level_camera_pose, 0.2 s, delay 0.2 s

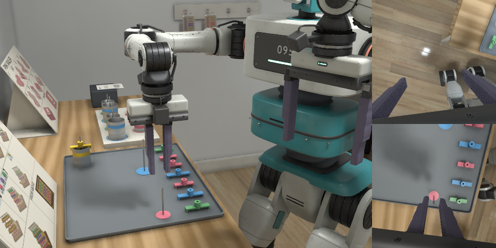R -65 427 859, 0 100 1, 96 0 28, 24. L 243 295 682, 0 100 0, -65 0 76, 128. Base. Camera 1351, 0 35 94, 100 1 0
R484607465500600501596500528024 L561574421500600500435500576128 B500500500

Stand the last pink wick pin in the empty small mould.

R486610460500600500596500528024
